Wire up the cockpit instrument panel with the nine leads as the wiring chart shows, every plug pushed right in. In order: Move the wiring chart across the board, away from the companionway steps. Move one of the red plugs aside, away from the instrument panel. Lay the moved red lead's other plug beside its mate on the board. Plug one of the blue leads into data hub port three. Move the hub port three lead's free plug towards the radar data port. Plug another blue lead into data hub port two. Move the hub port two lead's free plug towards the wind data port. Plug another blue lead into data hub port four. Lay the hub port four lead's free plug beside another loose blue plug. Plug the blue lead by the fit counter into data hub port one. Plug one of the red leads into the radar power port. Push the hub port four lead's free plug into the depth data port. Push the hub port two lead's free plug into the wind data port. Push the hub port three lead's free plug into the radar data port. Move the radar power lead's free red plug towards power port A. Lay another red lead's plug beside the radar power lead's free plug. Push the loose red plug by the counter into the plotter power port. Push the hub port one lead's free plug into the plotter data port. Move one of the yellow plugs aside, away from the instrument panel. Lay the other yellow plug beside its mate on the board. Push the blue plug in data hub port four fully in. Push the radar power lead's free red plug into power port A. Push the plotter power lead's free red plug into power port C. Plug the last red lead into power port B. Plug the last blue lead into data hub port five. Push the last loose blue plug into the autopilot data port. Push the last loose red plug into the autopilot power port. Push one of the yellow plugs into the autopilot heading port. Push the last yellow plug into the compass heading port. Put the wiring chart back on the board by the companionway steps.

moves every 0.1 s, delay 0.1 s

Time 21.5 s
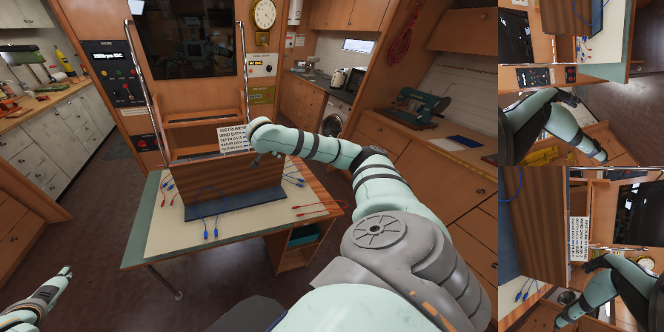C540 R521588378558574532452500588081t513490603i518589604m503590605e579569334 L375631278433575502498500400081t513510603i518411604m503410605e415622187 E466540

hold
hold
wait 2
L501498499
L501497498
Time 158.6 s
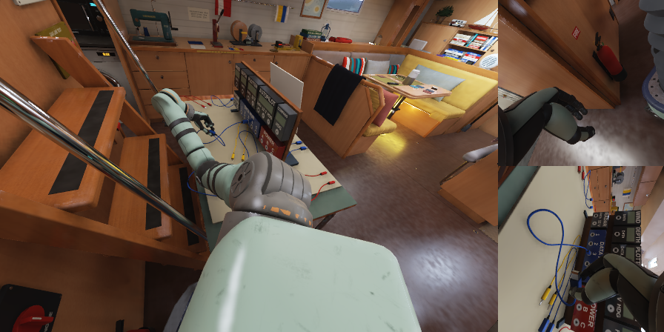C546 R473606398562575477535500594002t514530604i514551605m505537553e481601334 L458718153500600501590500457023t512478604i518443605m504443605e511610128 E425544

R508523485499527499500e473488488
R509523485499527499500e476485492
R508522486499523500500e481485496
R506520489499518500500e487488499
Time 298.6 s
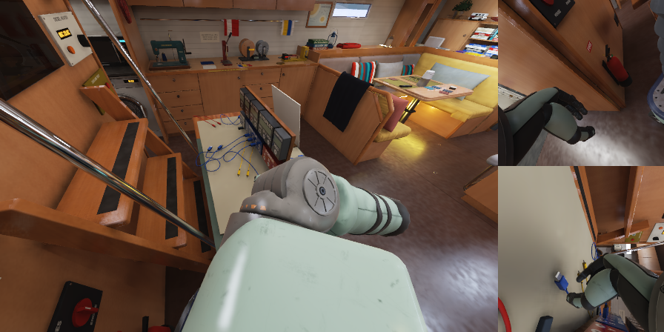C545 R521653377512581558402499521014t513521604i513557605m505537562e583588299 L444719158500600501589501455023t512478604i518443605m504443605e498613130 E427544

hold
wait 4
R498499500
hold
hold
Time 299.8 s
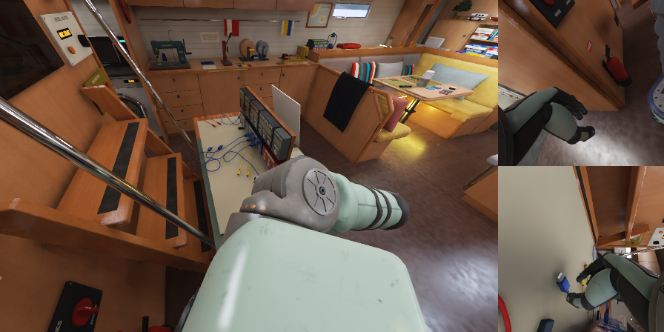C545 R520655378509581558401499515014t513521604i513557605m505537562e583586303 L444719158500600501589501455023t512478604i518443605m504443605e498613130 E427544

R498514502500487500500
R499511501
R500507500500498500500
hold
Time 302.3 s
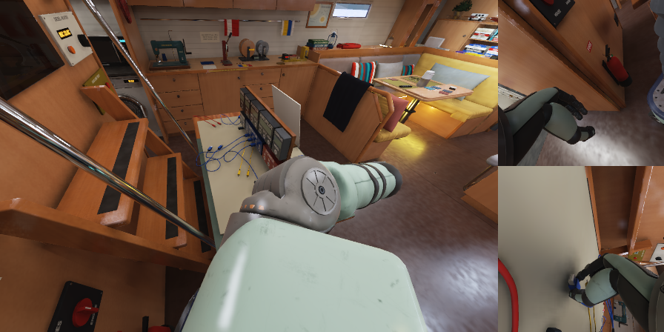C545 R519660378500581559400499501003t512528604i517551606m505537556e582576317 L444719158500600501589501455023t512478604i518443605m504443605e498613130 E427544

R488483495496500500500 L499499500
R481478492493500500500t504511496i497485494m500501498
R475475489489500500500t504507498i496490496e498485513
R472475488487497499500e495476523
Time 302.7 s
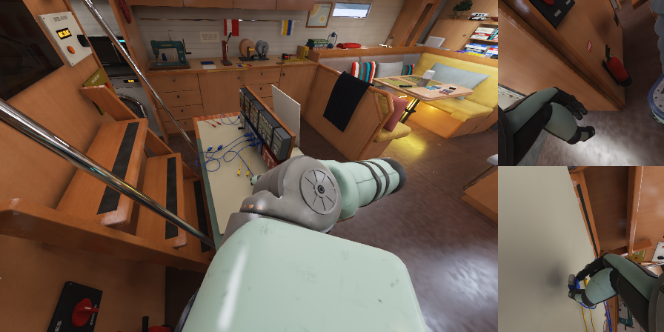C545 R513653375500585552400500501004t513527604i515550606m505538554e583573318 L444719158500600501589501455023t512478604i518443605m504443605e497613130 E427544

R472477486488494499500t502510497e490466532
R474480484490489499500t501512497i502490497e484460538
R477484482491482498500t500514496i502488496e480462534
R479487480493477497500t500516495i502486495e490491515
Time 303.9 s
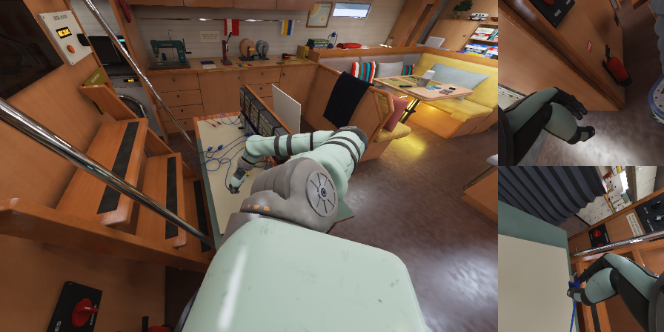C545 R490638353480597513449501414004t516528604i513551606m505538553e569566340 L444719157500600501589501455023t512478604i518443605m504443605e498613130 E427544

R503508500500468498500t498516494
R503509499500469498500
R503509499500469499500
R503509500500470499500
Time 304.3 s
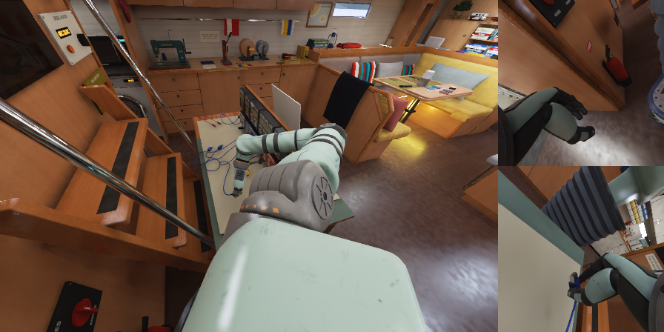C545 R492643353478597501495500400004t515528604i513551606m505538553e559568347 L444719157500600501589501455023t512478604i518443605m504443605e498613130 E427544

R503509500500475498500
R502510499500482498500
R500512499500490499500
R500513499500496500500t499510497i502487496
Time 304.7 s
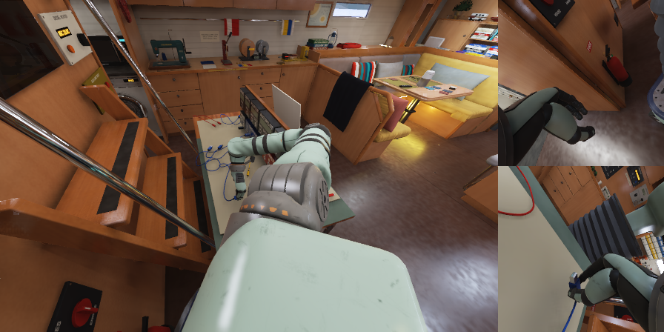C545 R494648352480598494529500404004t514528604i513551606m505538553e552571351 L445719157500600501589501455023t512478604i518443605m504443605e498613130 E427544

R500514499t499507498i502490497
R500514499
R499513500501500500500
R499511500
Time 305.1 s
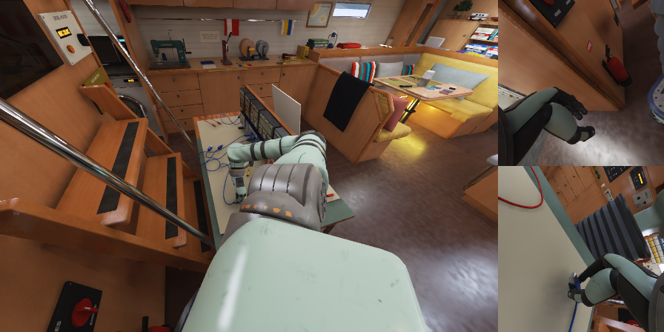C545 R494654352480598493530499405005t514527604i513551606m505538553e549577351 L444719157500600501589501455023t512478604i518443605m504443605e498613130 E427544

R499508499
R499505499
hold
hold
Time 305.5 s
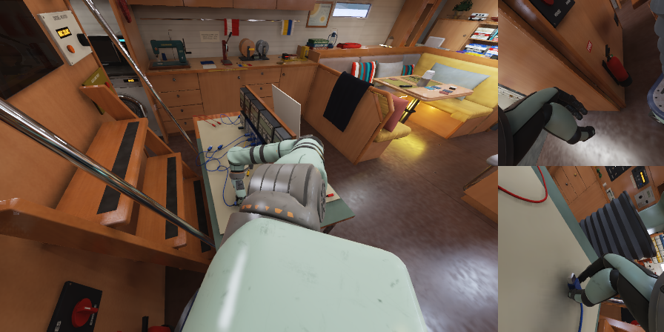C545 R494658352480598493531500405005t513527605i514551606m505538553e549580350 L444719157500600501589501455023t512478604i518443605m504443605e498613130 E427544

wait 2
Rt500507498i501492498m500500501
Rt500503499i500497499m500500501
Rt500499500i500501500m500500499
Rm500500499
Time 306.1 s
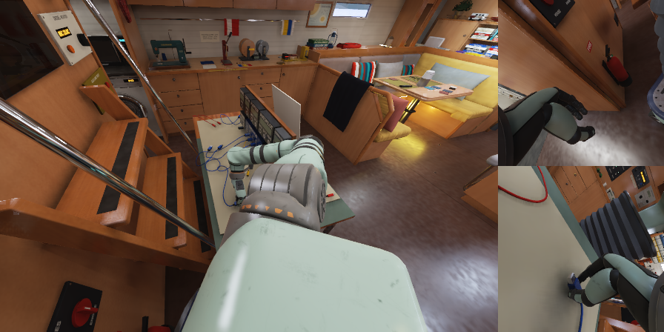C545 R493658352480598494530500405005t513527604i513551606m505538553e549580350 L444719157500600501589501455023t512478604i518443605m504443605e498613130 E427544

Rt500498500i500501500
Rt500498500i500502500
Rt500495500i500505500m500500501
Rt500494500i500506499m500500502
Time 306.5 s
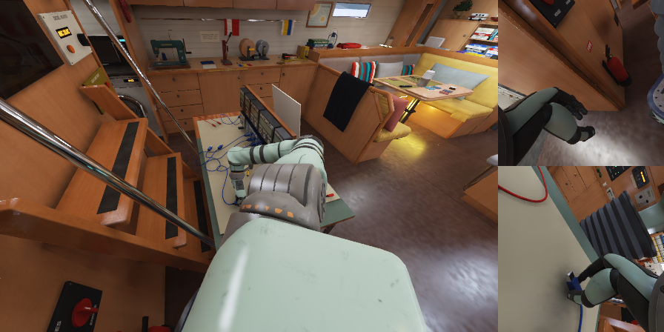C545 R493658352480598494530500405008t513525605i513553606m505538552e549580350 L444719157500600501589501455023t512478604i518443605m504443605e498613130 E427544

Rt500496500i500504499m500499506
Ri499501499m500500505
Rt499501500m500500505
R500492500t500501500m500500504
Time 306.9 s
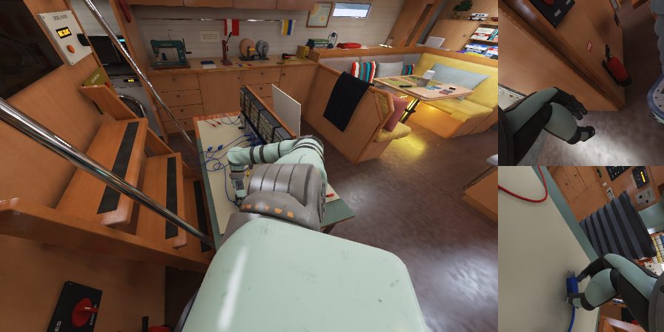C545 R493658352480598494530500405015t513520605i513558605m505537557e549580350 L444719157500600501589501455023t512478604i518443605m504443605e498613130 E427544

R500483500m500499503
R499474499500501500500m500499503
R498467499500503500500
R498471498500511500500
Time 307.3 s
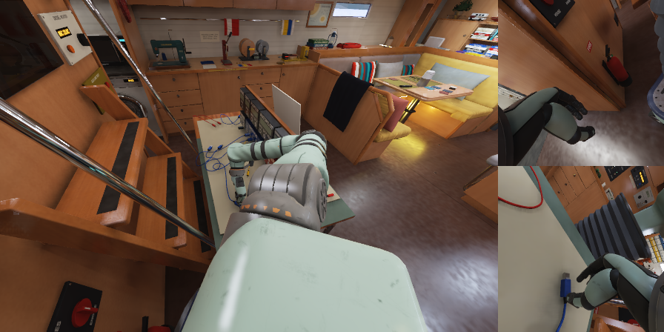C545 R494654352480598494530500405014t513521605i512558605m505537561e550575351 L444719157500600501589501455023t512478604i518443605m504443605e498613130 E427544

R497479498499520500500
R496484498499526500500
R495487497499529500500
R494488497500530500500
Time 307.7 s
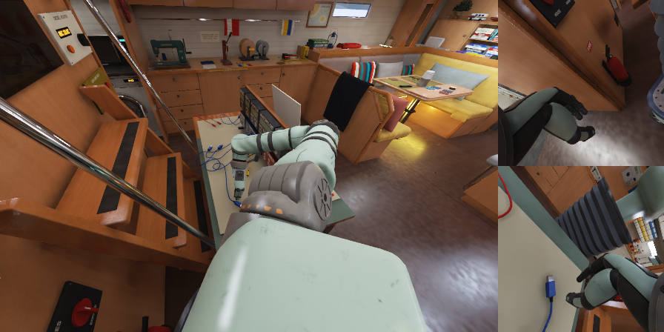C545 R492642352479598500503500400014t513521605i512558605m506536562e557567350 L444719157500600501589501455023t512478604i518443605m504443605e498613130 E427544

R494489498500531500500
R496491499501531501500
R497493500503530502500e522496482
R498496502506530502500e521494482
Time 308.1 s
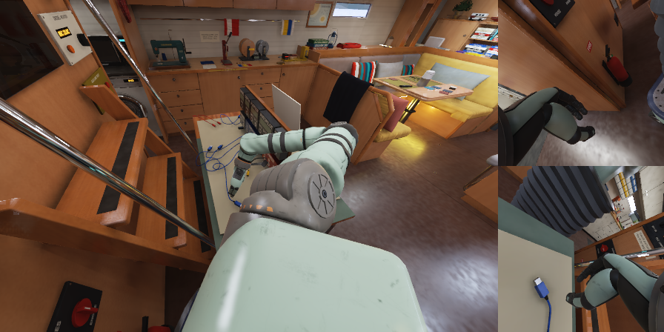C545 R490638352481598510457501410014t513521605i512558605m506536562e566565343 L444719157500600501589501455023t512478604i518443605m504443605e498613130 E427544

R499498504508530503500e522505476
R500498505508529503500e521520470
R500498505508529502500e518522470
R499499505508530502500e515521472
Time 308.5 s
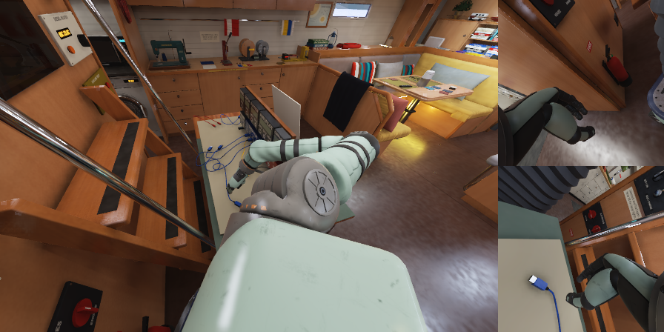C545 R490637354487595527422507438014t513521605i512558605m506536562e575568333 L444719157500600501589501455023t512478604i518443605m504443605e498613130 E427544

R499499505508530502500e510527471
R498499505509530502500e504541465
R498498506509530502500e497550460
R498499506509530502500e488554459
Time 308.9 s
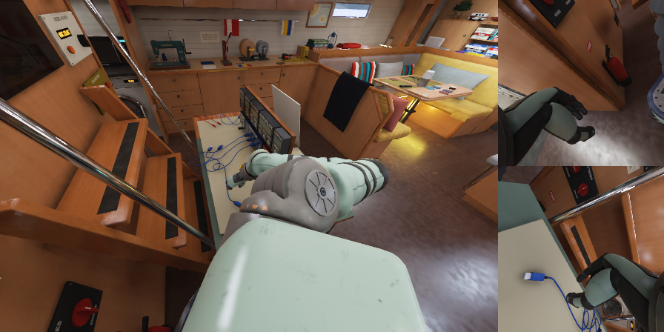C545 R491637357498592540404509475014t513521605i512558605m506536562e579581320 L444719158500600501589501455023t512478604i518443605m504443605e498613130 E427544

R498499506509530502500
R498499506508530501500e474548467
R498499506508529501500e468543471
R498500506507525501500
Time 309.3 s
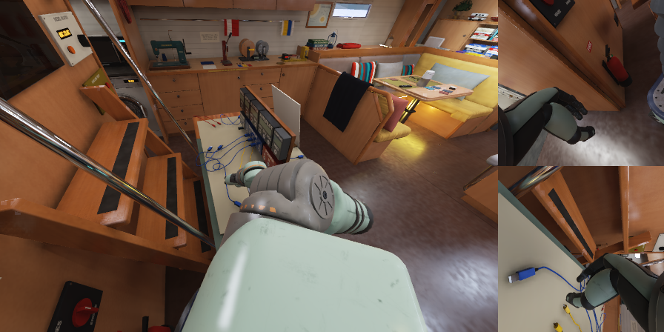C545 R491636360517586548404504527014t513521605i512558605m506536562e571602304 L444719158500600501589501455023t512478604i518443605m504443605e498613130 E427544

R498500504505518500500
R498500501503510499500
hold
hold
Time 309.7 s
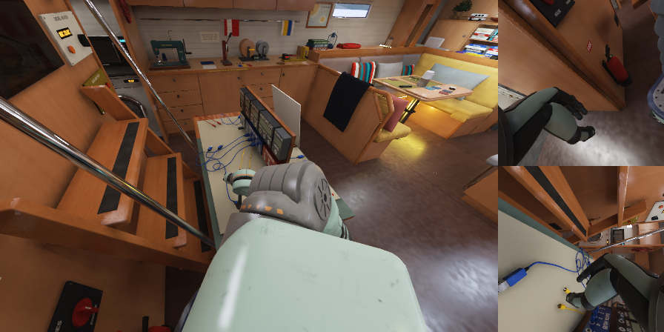C545 R491636362530582548415500553014t513521605i512558605m506536562e561614296 L444719158500600501589501455023t512478604i518443605m504443605e498613130 E427544

hold
hold
R500500501500505501500
R500500501499511502500
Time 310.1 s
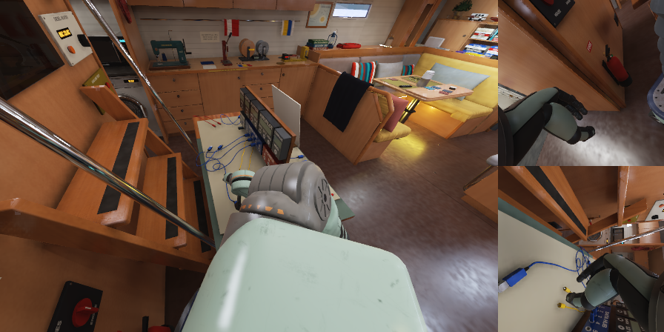C545 R491636362530582548415500553014t513521605i512558605m506536562e560614295 L444719158500600501589501455023t512478604i518443605m504443605e498613130 E427544

R501501500498518502500e479514493
R502502500497524503500e479512500
R502503501497528505500e477512505
R503503501497530505500e475512506
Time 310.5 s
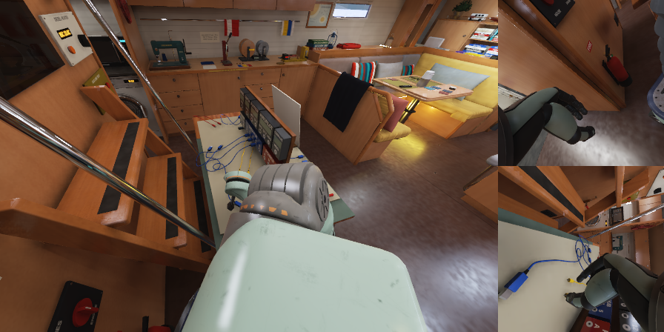C545 R493637362538585537432499573014t513521605i512558605m506536562e552619293 L444719158500600501589501455023t512478604i518443605m504443605e498613130 E427544

R503503501496530505500e472512505
R503503501497530504500e470511504
R502505498498531503500e468511502
R500506495498531502500e462512495
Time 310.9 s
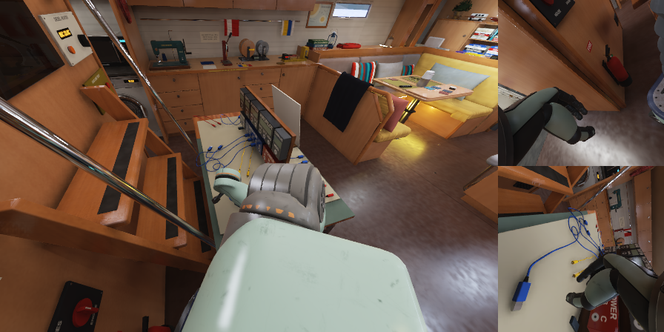C545 R494639361542589517466499594014t513521605i512558605m506536562e541624295 L444719158500600501589501455023t512478604i518443605m504443605e498613130 E427544

R498508492499531501500e453512486
R496509490500531500500e449509481
R495511489500531500500e454505484
R496512488500529499500e464502491
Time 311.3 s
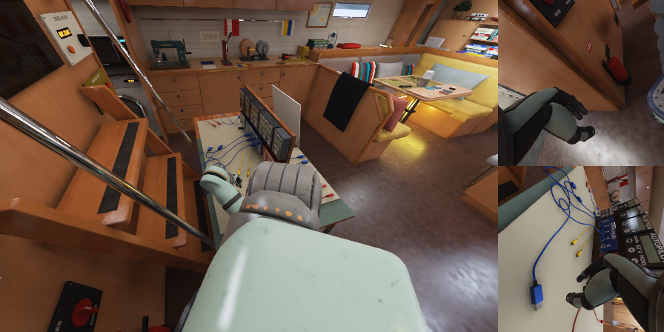C545 R494643357541591492518500598014t513521605i512558605m506536562e522629290 L444719158500600501589501455023t512478604i518443605m504443605e498613130 E427544

R498514490500523499500e477500495
R499516494500516499500e488500497
R501515497500509500500e498500500
R501511498e504500501
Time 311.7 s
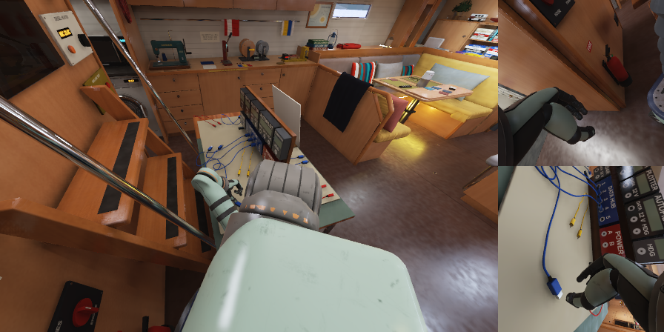C545 R493650353537591478552500586014t513521605i512558605m506536562e512629287 L445719158500600501589501455023t512478604i518443605m504443605e498613130 E427544

R500505499500501500500e504500501
hold
hold
hold
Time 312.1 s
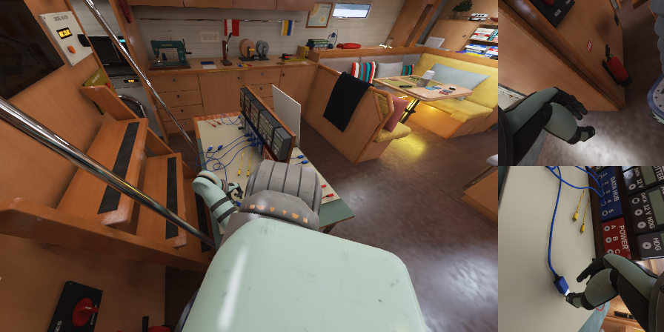C545 R493653352536591477554500584014t513521605i512558605m506536562e512629288 L445719158500600501589501455023t512478604i518443605m504443605e498613130 E427544

hold
hold
hold
R501499501
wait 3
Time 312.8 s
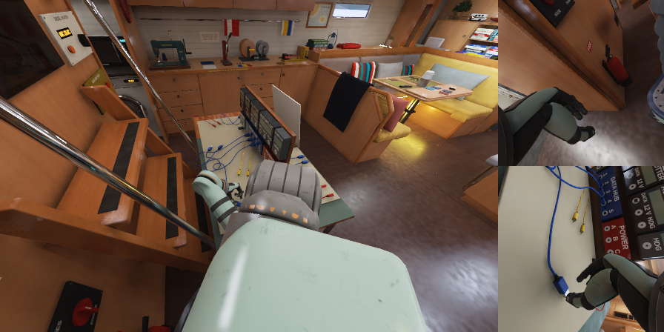C545 R494653352536591477554500584014t513521605i512558605m506536562e513629288 L445719158500600501589501455023t512478604i518443605m504443605e498613130 E427544

R500504501
R499510502
R499513503e508500506
R500513503
